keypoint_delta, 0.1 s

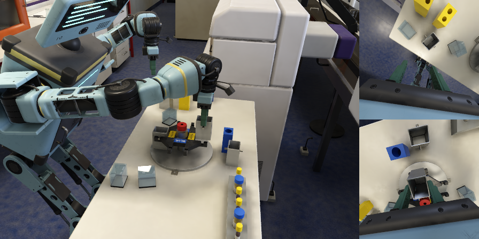R 99 566 941, 0 100 0, -19 0 -98, 43. L -121 533 1337, 0 100 0, 18 0 -98, 59. Base. Camera 727, 1 52 86, 100 -1 0

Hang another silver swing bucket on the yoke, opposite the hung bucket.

R498507499498501492503501511 L500500500 B500500500
